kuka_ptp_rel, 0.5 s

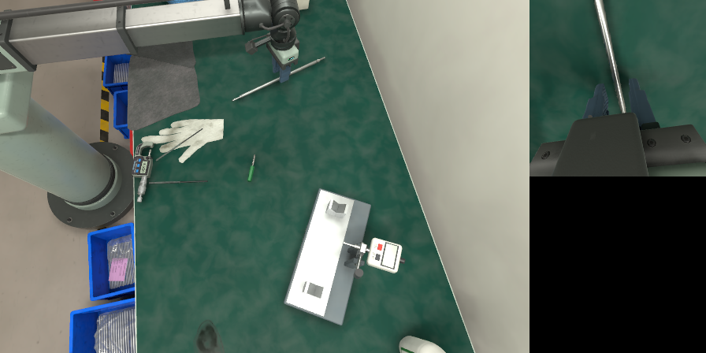R joints -88 90 224 238 0 -90 -21, 79 961 31, 0 -1 -100, 95 32 -1, 31. Camera 685 824 781, -35 4 -93, 17 99 -2

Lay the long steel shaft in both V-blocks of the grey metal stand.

PTP_REL {A1 0.01, A2 -0.95, A3 0.1, A4 0.1, A5 0.00, A6 0.95, A7 -0.01}
